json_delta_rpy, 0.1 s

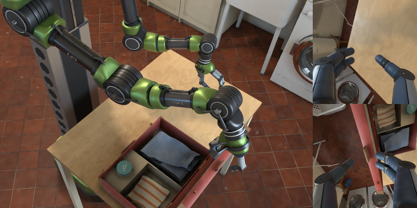R 809 -120 417, -4 0 -100, -98 18 4, 45, tips 0 -31 145, 12 30 147, -12 30 147. L 520 372 117, 65 0 -76, -74 -25 -63, 45, tips 0 32 146, 12 -30 147, -12 -30 147. Base. Camera 926 -664 1323, -36 50 -79, 77 63 5

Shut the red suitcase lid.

{"right": {"position": {"x": 0.1, "y": -0.1, "z": -3.0}, "rotation": {"roll": 0.0, "pitch": 0.3, "yaw": 0.0}, "grip": 0.29}}
